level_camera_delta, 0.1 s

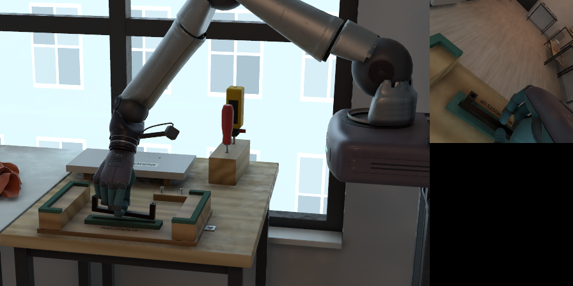R -191 567 1426, -3 100 1, -17 0 -99, 1, tips 18 34 106, 18 56 109, 6 45 63, -10 42 56, -22 42 51. Base. Camera 596, 0 27 96, 100 -2 0

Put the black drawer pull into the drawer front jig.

R500502498500500499499t500506497i501493496m500500500r500499500l500500500 B500500500
